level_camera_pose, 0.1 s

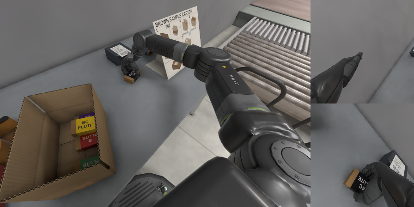R -94 477 548, 18 98 -7, -91 19 37, 53, tips 16 11 124, 21 79 125, 4 79 125, -13 76 122, -27 75 109. L -483 71 147, -18 87 46, 33 49 -81, 24, tips 56 -104 74, 23 -137 104, 4 -148 107, -16 -136 106, -36 -113 96. Base. Head -32 46. Camera 502, 7 80 59, 100 -8 0
R476619387518598493409519537053t500500500i500500500m500500500r500500500l500500500 L379518287482587546533549419024t500500500i500500500m500500500r500500500l500500500 B500500500 E500500

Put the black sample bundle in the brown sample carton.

R477620387518598493409519537038t500517498i500492499m501494499r500499500l500499500 Ll500499499 E501500
